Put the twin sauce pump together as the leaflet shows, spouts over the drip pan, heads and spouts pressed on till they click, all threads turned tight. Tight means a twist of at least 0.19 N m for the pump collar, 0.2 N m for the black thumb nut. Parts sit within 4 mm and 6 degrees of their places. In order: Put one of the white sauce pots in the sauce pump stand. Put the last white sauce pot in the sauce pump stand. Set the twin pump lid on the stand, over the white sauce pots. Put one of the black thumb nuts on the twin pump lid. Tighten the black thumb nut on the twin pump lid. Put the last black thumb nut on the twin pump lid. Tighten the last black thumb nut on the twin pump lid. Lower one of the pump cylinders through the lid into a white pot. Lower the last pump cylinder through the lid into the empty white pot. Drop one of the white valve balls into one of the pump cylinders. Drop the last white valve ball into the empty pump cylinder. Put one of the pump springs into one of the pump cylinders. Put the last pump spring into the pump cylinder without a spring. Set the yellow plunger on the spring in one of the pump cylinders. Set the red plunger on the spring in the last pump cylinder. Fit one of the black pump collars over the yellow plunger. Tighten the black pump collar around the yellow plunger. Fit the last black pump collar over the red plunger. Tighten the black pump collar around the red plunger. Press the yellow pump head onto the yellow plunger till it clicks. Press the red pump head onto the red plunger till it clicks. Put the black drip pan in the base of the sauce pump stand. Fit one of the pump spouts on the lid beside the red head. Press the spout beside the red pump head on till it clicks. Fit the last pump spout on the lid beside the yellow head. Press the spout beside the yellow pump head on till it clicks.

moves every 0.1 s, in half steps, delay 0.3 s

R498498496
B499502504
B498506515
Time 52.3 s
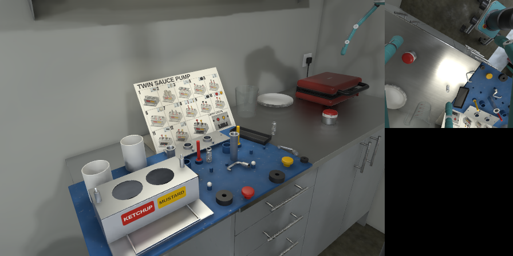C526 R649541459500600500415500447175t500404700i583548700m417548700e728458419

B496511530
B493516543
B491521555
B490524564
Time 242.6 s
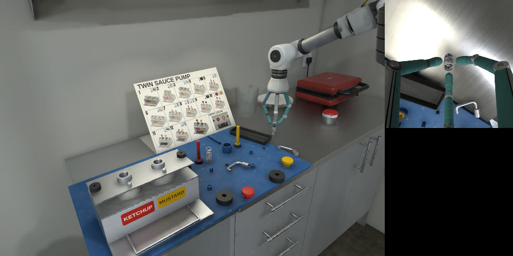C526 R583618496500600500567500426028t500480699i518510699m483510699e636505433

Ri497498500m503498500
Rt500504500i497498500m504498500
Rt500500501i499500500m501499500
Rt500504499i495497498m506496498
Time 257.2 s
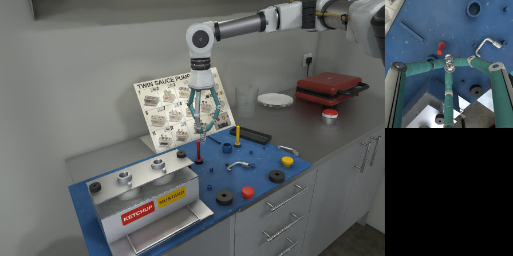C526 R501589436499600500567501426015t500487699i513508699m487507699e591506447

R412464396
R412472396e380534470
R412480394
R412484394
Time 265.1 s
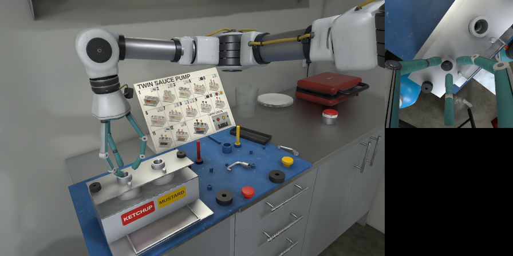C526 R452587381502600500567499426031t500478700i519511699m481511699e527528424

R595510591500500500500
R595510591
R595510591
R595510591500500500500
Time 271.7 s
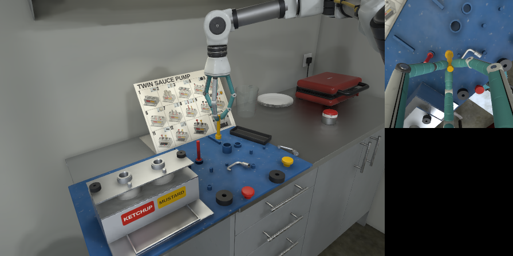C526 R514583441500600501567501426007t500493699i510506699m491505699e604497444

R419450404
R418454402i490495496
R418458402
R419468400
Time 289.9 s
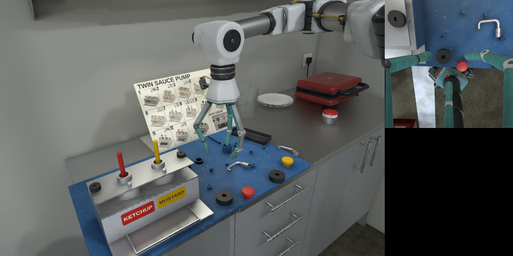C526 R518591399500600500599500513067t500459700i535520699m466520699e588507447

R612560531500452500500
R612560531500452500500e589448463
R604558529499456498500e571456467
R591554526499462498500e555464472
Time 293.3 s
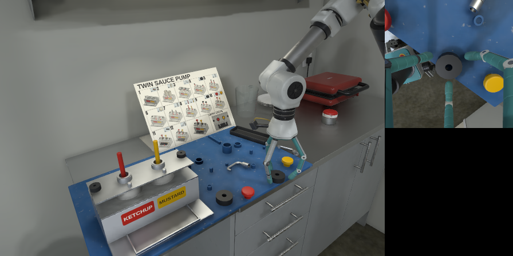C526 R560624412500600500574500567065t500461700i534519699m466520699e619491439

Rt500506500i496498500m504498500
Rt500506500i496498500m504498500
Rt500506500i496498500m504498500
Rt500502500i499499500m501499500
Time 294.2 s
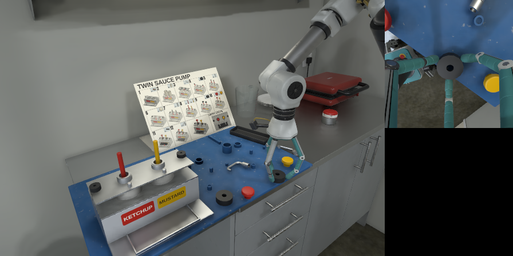C526 R560624412500600500574500567046t500473700i527516700m473516700e619491439

R475464490500490500500m522487493
R450448485500472500500e493506504
R425438479500452500500e475514512
R405434476500436500500e459528521
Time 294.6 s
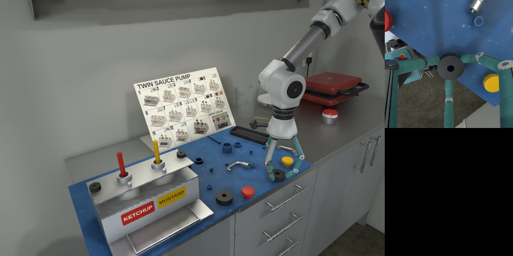C526 R560623412500600500573500568043t500475699i526516699m474515699e619490439

R398432475500428500500
R394430472501426502500
R394428472501426502500
R394428472500426500500
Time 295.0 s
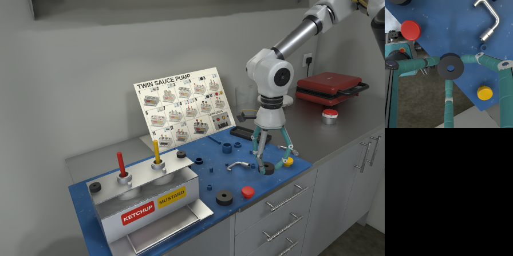C526 R548613409500600500554500584043t500475699i526516699m474515699e615492441

R394430472500426500500
R393430473500426500500t500514496i478487493m522488493
R394428472501426502500
R394428472501426502500
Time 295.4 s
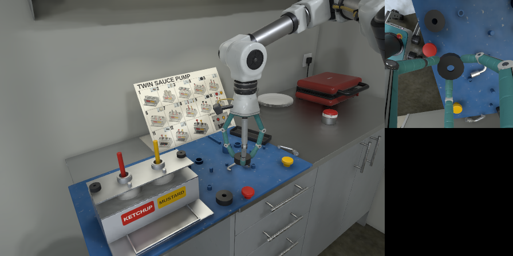C526 R528600405500600500509500600043t500475699i526516699m474515699e602500445

R396428471501426502500
R396430471500426500500
R397428473502426499500e387536480
R396428471503426501500e388524473
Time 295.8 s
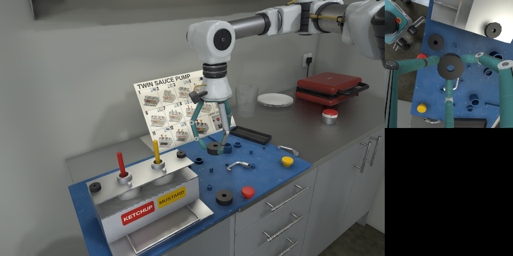C526 R508587400500600500462500593043t500475699i526516699m474515699e583510447

R397434473501428502500
R402464473501436502500
R412494477501448502500m523489493
R437520482501464502500
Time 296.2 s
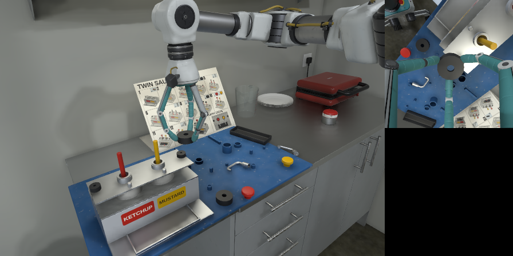C526 R488575396500600499424501565043t500475699i526516699m475515699e561517443

R463528489501478502500
R487520496501488502500i477488493
R498508496
hold
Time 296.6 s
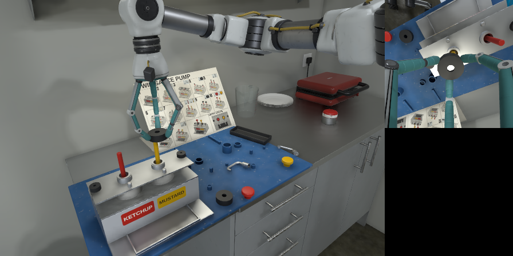C526 R472572392501600499406501535043t500475699i526515699m475516699e545520437

hold
hold
hold
Rt500513497i477489493
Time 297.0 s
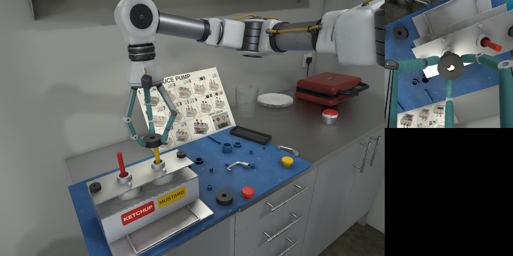C526 R470575392500600500405500530043t500475699i526515699m475516699e544521436

R505496497
hold
hold
hold
hold
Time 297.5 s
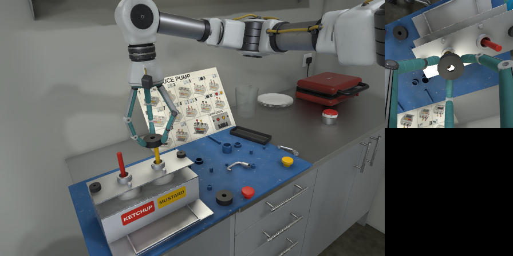C526 R470575392500600500405500530043t500475699i526516699m475516699e544521436

R505498497
R507500496i476489492
R509504496
R507508496
R505508497
R504508498i478489493
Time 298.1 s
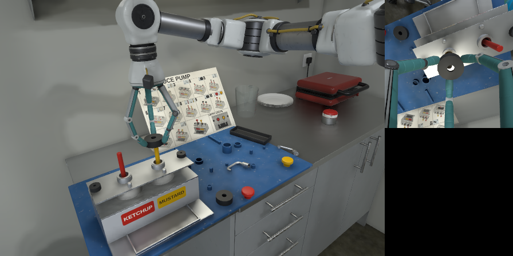C526 R470575392500600500405500530043t500475699i526516699m475516699e545521437

R501506497
hold
hold
R504498498
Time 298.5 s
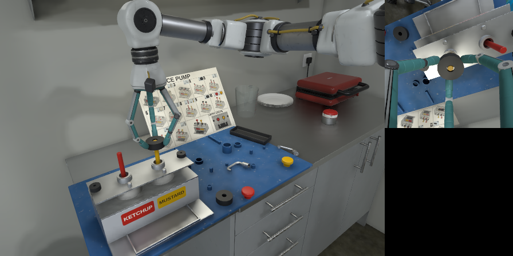C526 R471577391500600500405500530043t500475699i525516699m474515699e545521437

hold
hold
R503504496
R501514497
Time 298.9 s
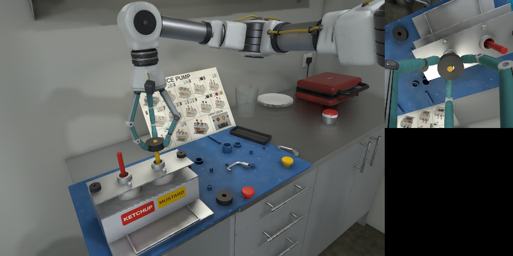C526 R471578392500600500405500530043t500475699i525516699m474515699e545522437

R501526497i477488493m524490493
R501534497
R504538498
R502534499
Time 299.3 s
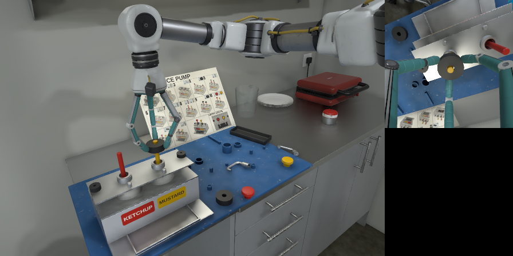C526 R471579391500600500405500530043t500475699i525516699m474515699e546522437

R504524498
R503514496
R503506496
hold
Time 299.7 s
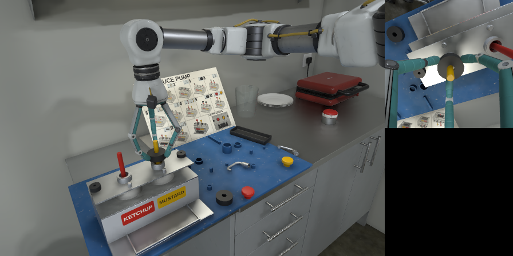C526 R471586392500600500405500530043t500475699i526516699m475516699e546524437

hold
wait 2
R501500497
R501506497
R502510499
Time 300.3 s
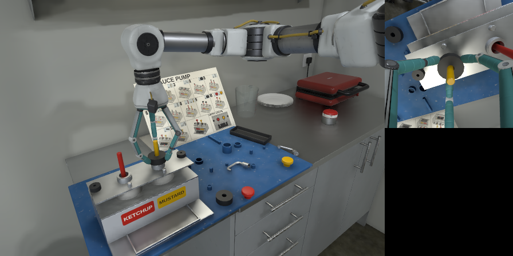C526 R471588392500600500405500530043t500475699i526516699m475516699e547524437

R502510499t500512497i477490492m523489492
R502510499
R503508496
R503504496
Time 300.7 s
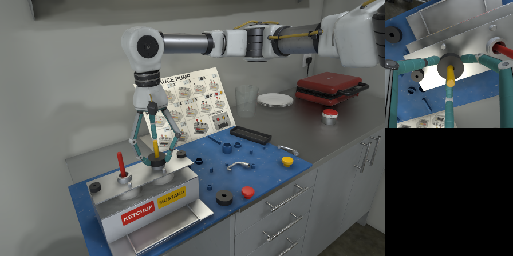C526 R471590392500600500405500530043t500475699i525516699m475516699e547525437

hold
hold
R500502496500546500500t500516496i472487491m528487491
R500502496500592500500i472486491m529487491
R499502494500620500500i471487490m529487490
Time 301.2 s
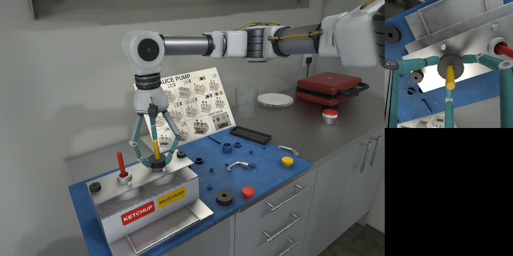C526 R471591392500600500405500530043t500475699i525516699m474516699e547525437

R497502495500628500500
R497502495500630500500m528486491e497498499
R498502496500630500500
R496502497500630500500
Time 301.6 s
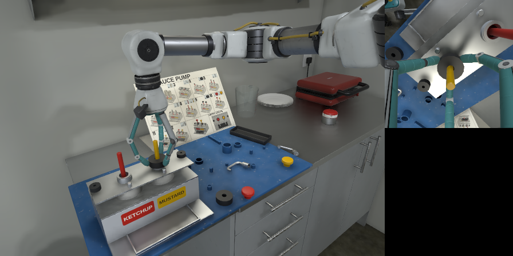C526 R470591391500600500427500568043t500475699i526515699m475517699e546526437

R497502499500630500500t500516496i471489491m527485491
R497502499500630500500
R497502499500630500500
R498502501500630500500i470489491
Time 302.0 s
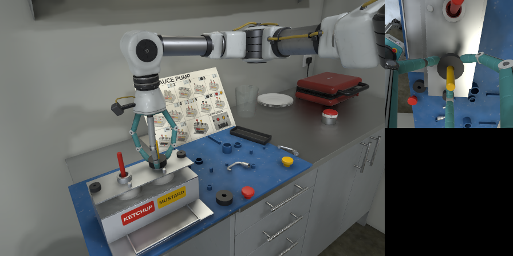C526 R470591391500600500499500600043t500475699i526515699m475517699e546526437

R499502503500630500500
R501502502500630500500
R501502502500630500500
R504502503502630499500
